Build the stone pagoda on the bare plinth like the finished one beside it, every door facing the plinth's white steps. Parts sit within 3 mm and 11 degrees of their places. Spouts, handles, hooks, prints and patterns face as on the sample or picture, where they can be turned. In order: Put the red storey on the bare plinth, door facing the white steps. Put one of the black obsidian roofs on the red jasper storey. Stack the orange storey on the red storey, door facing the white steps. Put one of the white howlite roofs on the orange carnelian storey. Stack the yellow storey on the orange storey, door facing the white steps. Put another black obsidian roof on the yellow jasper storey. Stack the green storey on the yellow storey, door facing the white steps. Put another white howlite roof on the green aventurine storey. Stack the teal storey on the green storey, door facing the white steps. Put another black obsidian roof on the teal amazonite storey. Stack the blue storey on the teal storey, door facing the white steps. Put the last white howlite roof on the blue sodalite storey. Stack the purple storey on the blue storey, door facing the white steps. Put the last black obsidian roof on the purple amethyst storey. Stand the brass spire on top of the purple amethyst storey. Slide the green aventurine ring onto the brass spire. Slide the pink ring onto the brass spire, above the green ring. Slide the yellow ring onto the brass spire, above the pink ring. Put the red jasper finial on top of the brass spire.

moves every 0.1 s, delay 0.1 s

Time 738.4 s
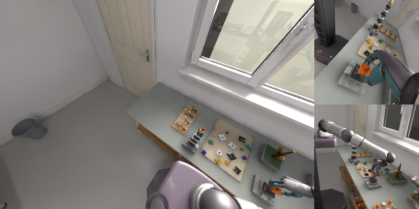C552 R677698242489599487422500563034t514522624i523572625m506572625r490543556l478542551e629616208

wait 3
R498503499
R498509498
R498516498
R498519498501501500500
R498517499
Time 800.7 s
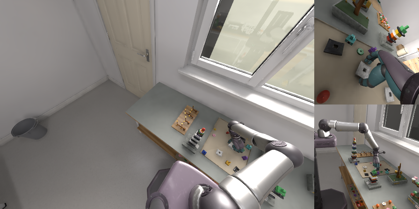C552 R657724312500600500556500417058t515510624i524583625m507584625r490540566l479539560e623610273

hold
R499501500t500506500i500495500m500495500
hold
Ri500495500
Rt500505500i500495500m500495500
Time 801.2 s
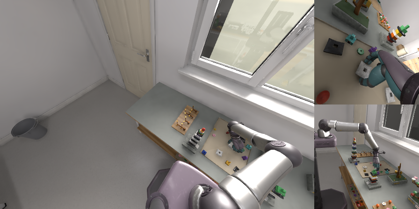C552 R658724312500600500556500417052t515513624i524579625m507581625r490540566l479539560e623610273

Ri500495500m500495500
Ri500495500
Rt501500500i499500500m500495500
R499502499m500495500
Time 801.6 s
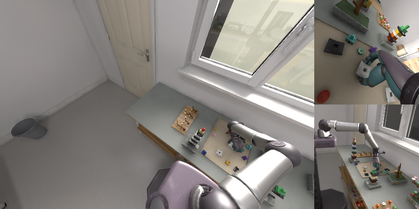C552 R658724312500600500556500417049t515513625i524576625m507578625r490540566l479539560e623610273

Rm500495500
Ri500501500m500495500
Rt500503500i500499500m500499500
Rt501509499i500496500m499497499r500500499l500500499
Rt501514498i500494499m499495498r500500497l501500497
Rt501515498i500494499m499493498
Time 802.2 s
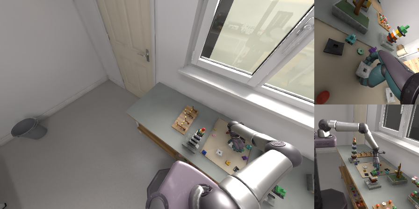C552 R658724312500600500556500417048t515512624i523576625m507576625r490540566l479539560e623610274

Ri500492499m500493499r500500497
Rr500500497l501500497
Ri499492499
Rr500500497
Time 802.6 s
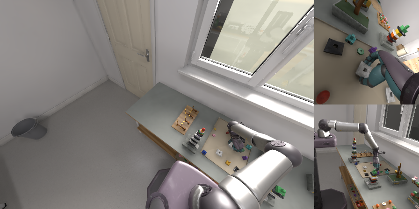C552 R658724312500600500556500417046t515515624i524575625m506575625r490540562l479539556e623610274

Rm500493498r500500497l500500498
hold
R499501499
R499497499t500513499r500501498l500501498
R499491499
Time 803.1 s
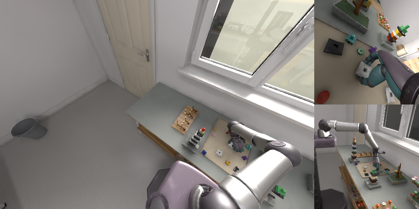C552 R658724312500600500556500417045t515514624i524575625m506575625r491540558l479539553e623610273

R499480500
R499471499t500514498r499501499l500501499
R500470499
R500476499
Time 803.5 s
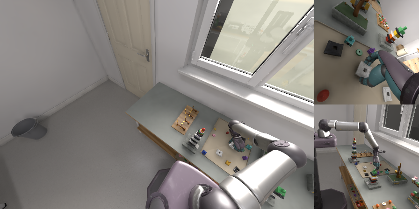C552 R657720312500600500556500417045t515514624i523575625m506575625r491541557l479540551e624606272

R500485500r500502500l500501500
hold
hold
hold
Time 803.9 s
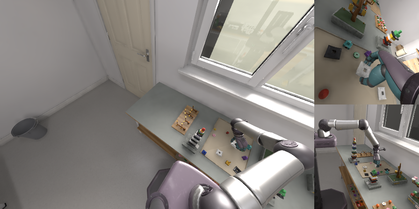C552 R657714312500600500556500417045t514514624i523575625m506575625r490543556l478542551e624601271

hold
R500494498
R501487495
R504476485
R507467474500499500500
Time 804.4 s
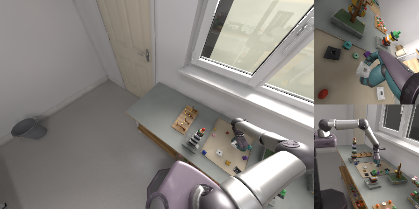C552 R658712311500600500556500417045t514514624i523575625m506575625r490543556l478542551e624600270

R511459459500497500500
R515455448500494500500
R517454438500492500500
R519456434500490500500e497450440
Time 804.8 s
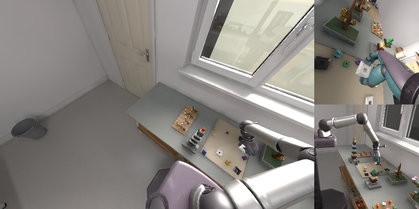C552 R662697296500600500560500420045t514514624i523575625m506575625r490543556l478542551e626584256

R519457431500490500500
R519458431500490500500
R519459431500490500500
R519461431500490500500
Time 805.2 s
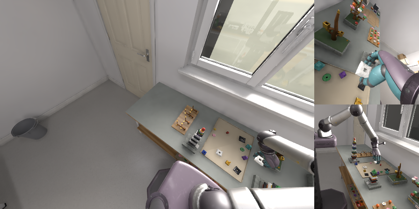C552 R668683274500600501569500427045t514514624i523575625m506575625r490543556l478542551e622568237

R518466433500490500500
R517472436500492500500
R515481443499494500500
R514490450499496500500e488490468
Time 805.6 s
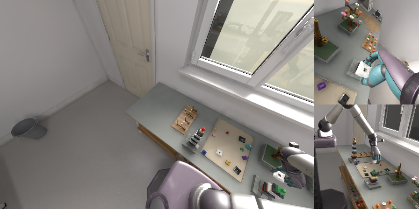C552 R674674254500600500575500434045t514514624i523575625m506575625r490543556l478542551e614558222

R511500460
R508506469
R505509480
R502508489
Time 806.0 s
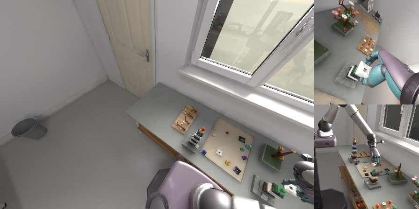C552 R678675243500600500577500436045t514514624i523575625m506575625r490543556l478542551e613558216

R500505495
hold
hold
hold
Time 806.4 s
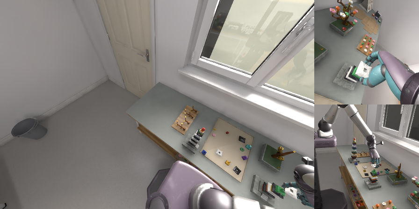C552 R678677241500600500577500436045t514514624i523575625m506575625r490543556l478542551e614559215

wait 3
R498499500
hold
hold
R499499500
hold
hold
R499504499
R500509498501500500500
R500515497t502514498r500501499
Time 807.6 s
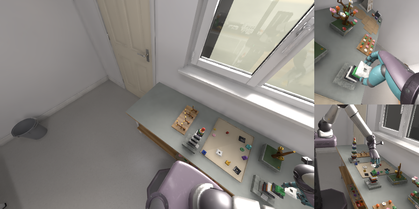C552 R678677241500600500577500436045t514514624i523575625m506575625r490543556l478542551e614560215

R501518497
R500517498
R500513500
R499509500
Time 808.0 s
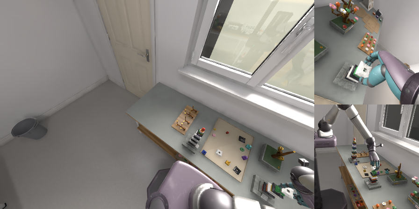C552 R678683241499600501577501436045t515514624i523575625m506575625r490544556l478542551e617563215

R499506499
R499504499
hold
hold
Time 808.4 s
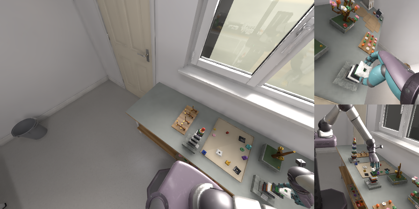C552 R678685241500600501577501436045t515514624i523575625m506575625r490544556l478542551e618564216

hold
R498504500
R497508500
R497510500t500514498m500494499
R498509500
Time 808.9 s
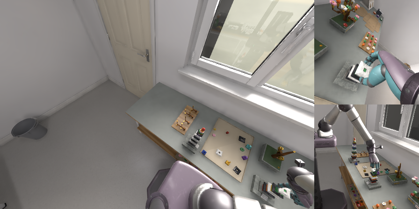C552 R678687241500600501577501436045t515514624i523575625m506575625r490544556l478542551e619566216

hold
hold
hold
Rt500510499i500495499m500495499
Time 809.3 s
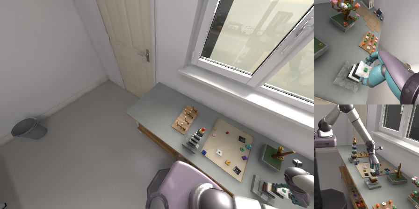C552 R678689241500600501577500436046t514514624i524575625m507575625r490544556l478542551e619567216

Rt500503500i500498500m500498500
Rt500499500i500501500m500501500
Rt500497500i500504500m500503500
Rt500495500i500506500m500505500
Ri500507500m500508500r500498503l501498502
Rt501499500m500506500r500499503l501497503
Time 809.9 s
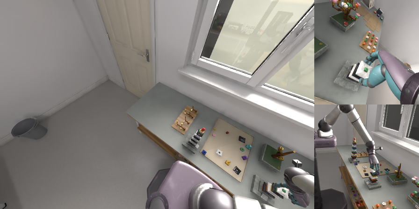C552 R678689241500600501577501436056t514509624i524580625m507580625r490543556l478541551e619567216

Rt501501500m500503500r500498506l500498505
Rr500499503
Rl500500502
Rt500501500r500498503l501500502
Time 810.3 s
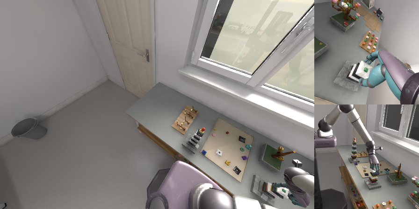C552 R678689241500600501577501436058t515510624i524583625m507583625r490541561l478539556e619567216

R498498500
R498497500r500499503
R499492500r500500502l500500502
R499486499t500505500i500495500m500495500r500501502l500500502
R499475500
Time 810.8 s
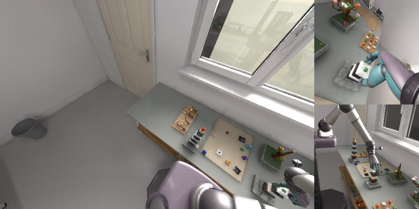C552 R678689241500600501577501436057t515510624i524583625m507583625r490539565l479539558e619566216

R498467503t500505500i500495500m500495500
R495465515500501500500t500504500i500495500m500495500e486480503
R491469530500502500500t500504500e491485511
R486479551500504500500t500501500i500499500m500499500e500495524
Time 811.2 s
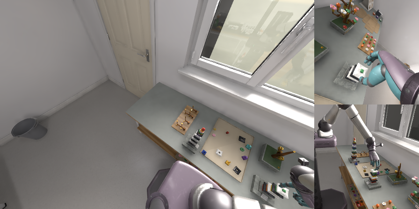C552 R678680242500600501576501436046t515516624i524577625m507577625r490540566l479539559e615560216

R484487569500505500500t500506499i500498499m500497499r500500499l500500499e508503538
R486494581500506500500t500501500i500499500m500499500r499500500l501500500e515513548
R492497586500507500500t500506499i500497500m500496499r500500499l500500499e518521554
R503498587499507500500t500501500i500500501m500499500r500500501l500500501e519529557
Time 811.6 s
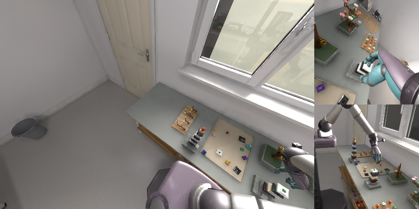C552 R674674261500600501573500432039t515520624i524574625m507574625r490540566l479539559e616560226

R514500585500507500500t500499500m500501500
R526503581500507500500i500501500
R533509573500507500500
R534523562500507500500
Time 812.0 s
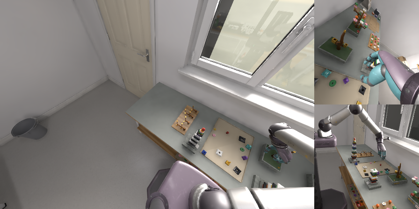C552 R679674291500600500567500426039t515520624i524574625m507574625r490540566l479539560e624575249

R530539550500506500500
R522556536500506499500
R515567523500505499500
R508569512500504499500
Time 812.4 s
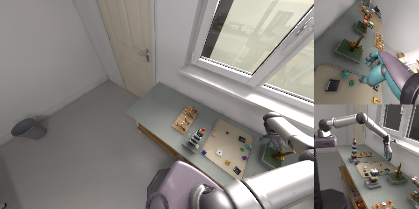C552 R688685306499600500562500421039t515520624i524574625m507574625r490540566l479539560e626590262

R504564504501503499500
R501553501
R500543499
R500530499
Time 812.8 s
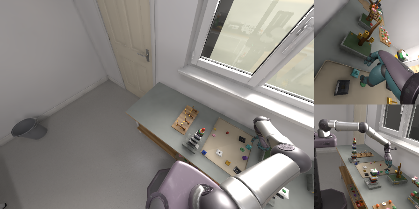C552 R690706310499600500558500419039t515520624i524574625m507574625r490540566l479539560e625609270

R500520499
R500510499
hold
hold
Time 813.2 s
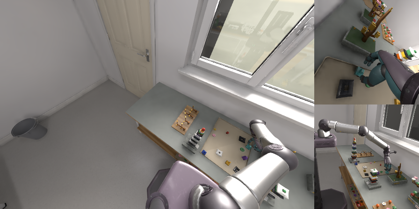C552 R690715310500600500558500419039t515520624i524574625m507574625r490540566l479539560e624617271

hold
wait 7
R499505499500498500500t500505500i500495500m500491500
R499511499500497500500
R498515498500497500500m500496500
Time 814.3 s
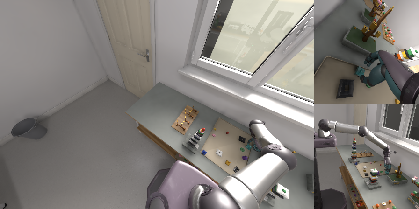C552 R690716310500600500560500420031t515523624i524571625m507568625r490540566l479539560e624617271

R498514499t500503500i500495500m500497500
R499510499t500503500
Ri500496500
Rt500503500
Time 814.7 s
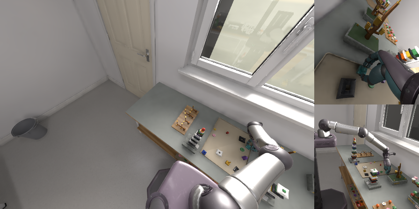C552 R690720309500600500561500421024t515526624i524566625m507565625r490540566l479539560e623620272

Rm500499500r500500499l500500499
Rt500506499i500497499m500496499r500500497l500500498
Rt500503500i500495500m500496500r499500500l501500500
Rt500503500i500496500m500496500r500500501l500500501
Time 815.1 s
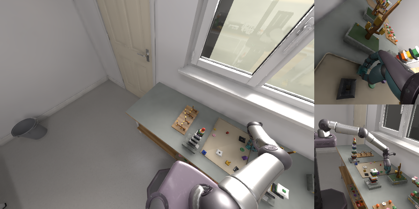C552 R690720309500600500561500421018t515530624i524563625m507563625r490540565l478539559e623621272

Rt500502501m500498501
hold
Rt500502499i500498499m500499499r500500499l500500499
Rt500507498i499496499m500497499r500500497l501500497
Rt501509497i499495499m499496498
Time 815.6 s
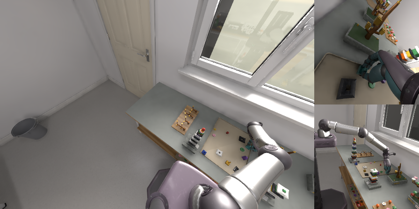C552 R690720309500600500561500421011t516533624i523559625m506559624r490540565l478539559e623620272

R499499499t501510497i499495499m499495498r500500497l501501497
Rt501509497i499494498r500500497l501501497
Rr500500497
Rt500508498m500497499r500500497l500500498
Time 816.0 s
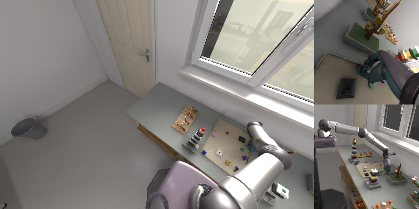C552 R690720309500600500561500421007t516535623i523558625m506557624r490540562l479540555e623620272

Rt500507498i500495499r500500497l500500498
Rm500498500l500500498
R497499500t501506498i500496499r500501497l500501498
R493499502t501504499i499497499m501499500l500501498
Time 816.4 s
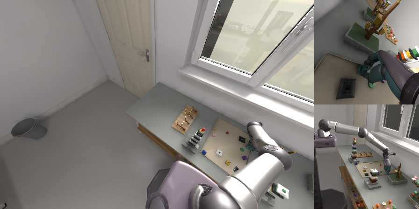C552 R690720309500600500561500421007t515535623i524557625m506557624r491540559l479540553e623620272

R489499505t501502499i499498499m501500500
R485499507t501501500i499499500m500501500r499502500l500500501
R483499507t501500500r499501502
R484499506i500499500r499500503l500499503
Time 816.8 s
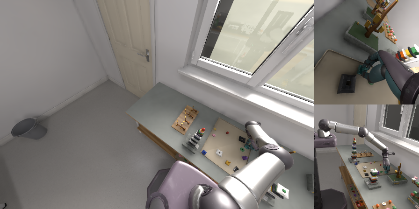C552 R686720311500600500561500421009t515534623i523558625m506558625r490542557l478541552e623618272

R488500504t500501500m500499500
R493500502r500500502l501499502
Rr500500502
Rl501500501
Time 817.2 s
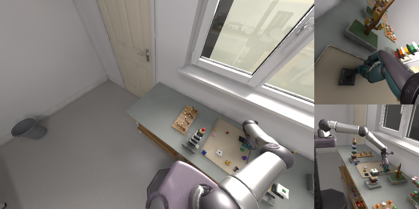C552 R683720313500600500561500421008t515534624i524558625m506557625r490541560l478540555e623617273

Rt500499500i500499500r500500502l500500501
Rm500501500l500500502
Rr500499502
hold
Rt500494501i500509500m500508501r500499503l501499503
Rt500486501i500519500m500516501r500500502
Ri500520499r500500502l500500502
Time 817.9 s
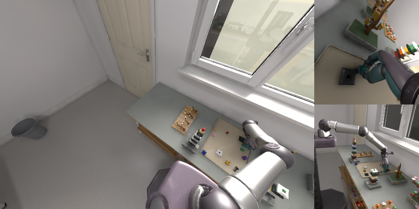C552 R683720313500600500561500421021t515528624i524564625m506564625r490540565l479539559e623617273

R499499499i499519499m500511500r500500501
Ri500503500m500507500
Ri500497501m500505500
Rm500501500
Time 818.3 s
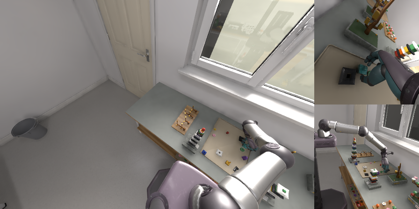C552 R683720313500600500561500421042t515520625i523579625m506576625r490540566l478539560e623617273

Rm500498500
R500498500i500498500
R500493500i500499500
R500488499
R500484499
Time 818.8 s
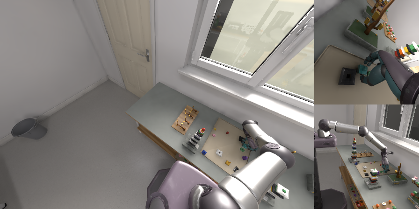C552 R683719313500600500561500421040t515519625i524574626m506574625r490540566l478539560e623616272

R500484499
hold
hold
hold
